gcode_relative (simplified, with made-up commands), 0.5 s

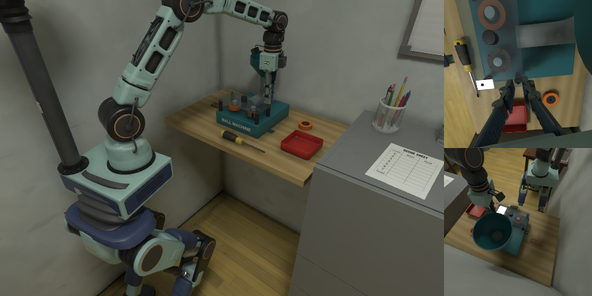R 545 -247 943, 0 0 -100, 100 0 0, 18. Base. Camera -446 -622 1425, 70 43 -57, 50 -86 -2

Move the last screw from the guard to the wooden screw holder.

G91 G1 X0.3 Y-0.1 Z-4.7 A-0.3 B0.5 C0.0 S6.9
